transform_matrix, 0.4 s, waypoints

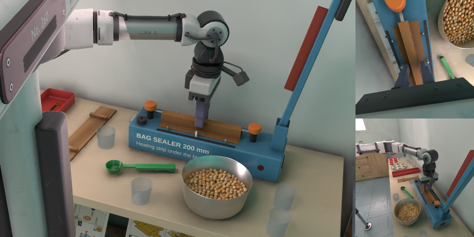R 706 -364 101, 1 0 -100, -97 26 -1, 28. Base. Camera -300 -310 710, 85 0 -52, 4 -100 7
matrix: -0.261 -0.965 0.010 0.706 -0.965 0.261 0.003 -0.364 -0.006 -0.009 -1.000 0.101; gripper: 0.028
base: 0.000 0.000 0.000

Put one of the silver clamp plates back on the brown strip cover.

matrix: 0.020 -1.000 0.007 0.716 -1.000 -0.020 -0.001 -0.382 0.001 -0.007 -1.000 0.129; gripper: 0.068
